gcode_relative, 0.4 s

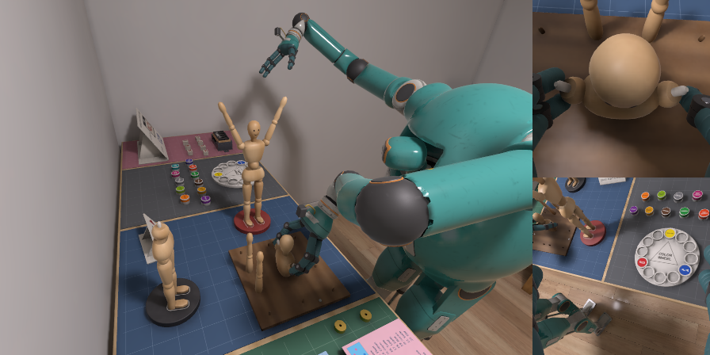R 442 -500 419, 43 61 -67, 61 -74 -28, 126, tips 0 -75 146, 12 74 147, -12 74 147. L 439 107 65, 62 24 -75, 35 -94 0, 90, tips 0 56 146, 12 -53 147, -12 -50 147. Base. Camera 533 623 584, -5 -87 -49, -100 4 4

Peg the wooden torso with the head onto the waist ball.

T2 G91 G1 X0.0 Y0.1 Z9.0 A0.0 B0.0 C0.0 S74.4
T2 M100 (thumb) 0.0 -3.5 -0.2
T2 M100 (index) 0.0 4.5 0.6
T2 M100 (middle) 0.0 -0.3 -0.1
